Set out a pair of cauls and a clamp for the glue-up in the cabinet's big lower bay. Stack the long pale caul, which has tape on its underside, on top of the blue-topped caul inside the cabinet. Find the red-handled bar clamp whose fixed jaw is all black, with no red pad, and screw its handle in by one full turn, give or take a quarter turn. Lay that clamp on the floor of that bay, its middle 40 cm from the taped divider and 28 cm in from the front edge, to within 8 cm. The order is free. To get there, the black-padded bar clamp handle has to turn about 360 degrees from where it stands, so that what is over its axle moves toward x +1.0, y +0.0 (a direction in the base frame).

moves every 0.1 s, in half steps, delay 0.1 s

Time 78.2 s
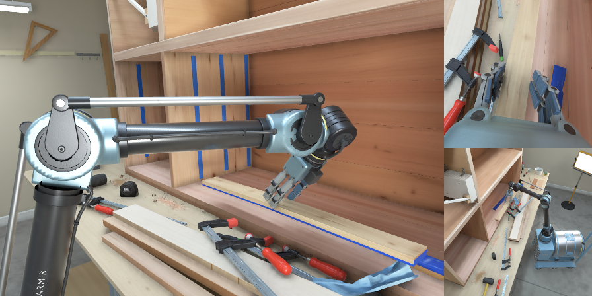C512 R548577457463578550580500560062

R594500441500508498500
R589500444500508498500
R580502450500506500500
R564500461500504500500
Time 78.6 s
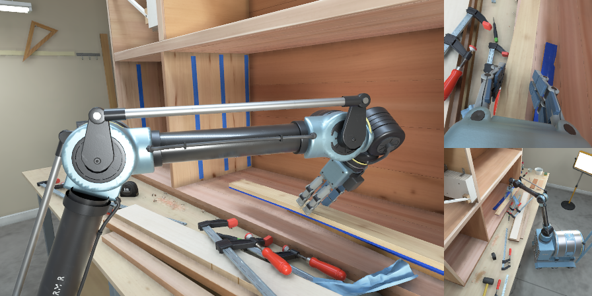C512 R567577446465578552583500556062

R545500471500504500500
R524498485
hold
R500496498
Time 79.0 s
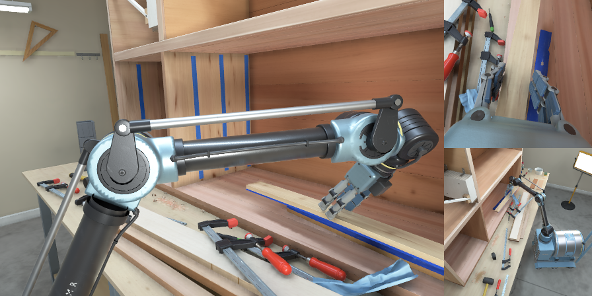C512 R575578441466578553584500554062

hold
R504496497
R524502495
R550508494
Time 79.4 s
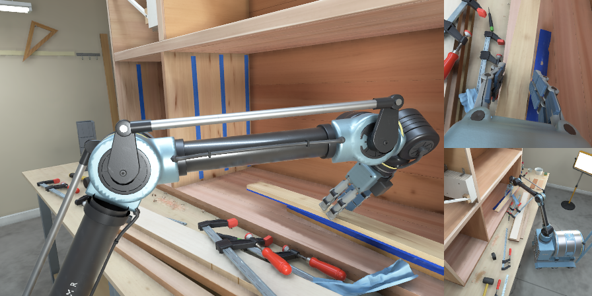C512 R576578441466578553584500554062

R576514493
R590518493500502500500
R590520493
R576520493
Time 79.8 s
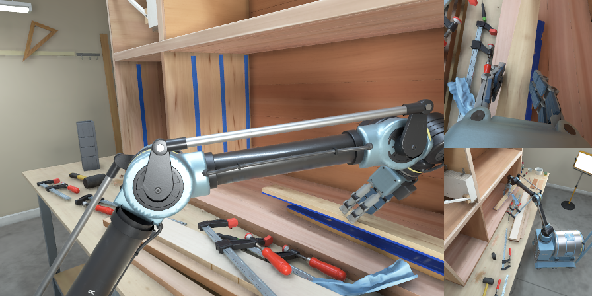C512 R593582440466578552584501554062

R550526494
R526530495
R509532496
R502530498
